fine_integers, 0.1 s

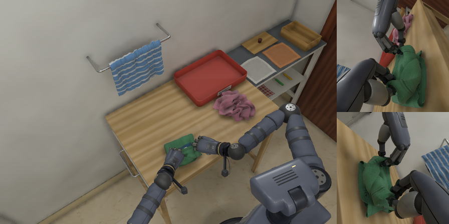R 501 -13 894, 53 -2 -85, 61 70 37, 0, tips 15 48 120, 21 60 126, 4 60 125, -12 52 122, -27 55 109. L 525 106 893, 52 -17 -84, -26 90 -34, 0, tips 12 -47 121, 20 -59 126, 3 -59 125, -12 -52 122, -28 -54 109. Base. Camera -1 373 2099, 52 -26 -81, -54 -84 -8
50113,-1312,89406,10144,23977,2687,0,1526,4788,12010,2088,5995,12597,444,5961,12543,-1243,5249,12182,-2705,5476,10909,52549,10576,89314,-4738,25662,-3673,0,1158,-4748,12067,2046,-5889,12563,325,-5897,12504,-1239,-5225,12193,-2768,-5374,10946,0,0,0

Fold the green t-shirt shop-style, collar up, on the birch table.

49033,-1196,88074,10086,23877,2684,0,2028,7703,10129,1960,3331,11354,415,4702,12004,-1244,5288,12183,-2701,5473,10910,51717,10723,88049,-4558,25490,-3724,0,2055,-7820,10152,1995,-3361,11357,496,-4726,11978,-1237,-5242,12188,-2760,-5370,10947,15,0,-1
